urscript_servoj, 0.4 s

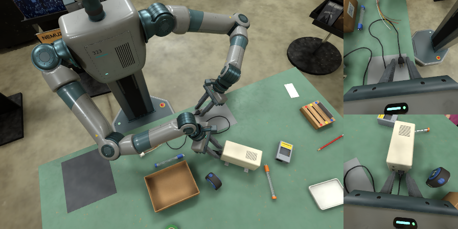R joints 55 -6 -67 87 -147 81 31, 615 258 33, 39 41 -82, 72 -70 0, 38. L joints 5 69 -17 131 -88 73 -50, 384 289 25, 0 -54 -84, -100 1 0, 38. Torso joints 686. Base. Camera 814 10 957, -45 13 -88, 41 91 -8
servoj([0.9573, -0.1132, -1.1671, 1.5210, -2.5732, 1.4089, 0.5461]) # right
rq_move(179) # right
servoj([0.0942, 1.2086, -0.2903, 2.2804, -1.5446, 1.2747, -0.8643]) # left
rq_move(179) # left
set_torso([0.686])
set_base([0.000, 0.000, 0.0000])

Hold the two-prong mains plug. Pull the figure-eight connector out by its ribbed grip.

servoj([0.9515, -0.1165, -1.1731, 1.5054, -2.5840, 1.3880, 0.5432]) # right
rq_move(255) # right
servoj([0.0984, 1.1941, -0.3029, 2.2788, -1.5587, 1.2766, -0.8582]) # left
rq_move(255) # left
set_base([0.000, 0.000, -0.0001])
